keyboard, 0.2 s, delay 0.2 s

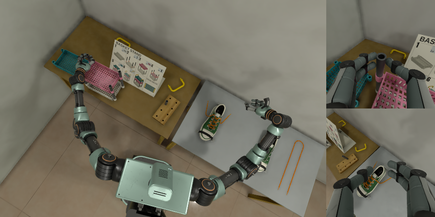R 636 1164 388, -26 74 62, 95 10 29, 30, tips 0 -24 145, 12 23 147, -12 23 147. L -389 1334 746, 9 39 92, 100 -1 -9, 18, tips 0 19 144, 12 -15 147, -12 -17 146. Base. Camera 1607, 9 96 28, 100 -9 0

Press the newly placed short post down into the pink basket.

L> r7 w1 z6 index 0 -1 0 middle 0 -1 0
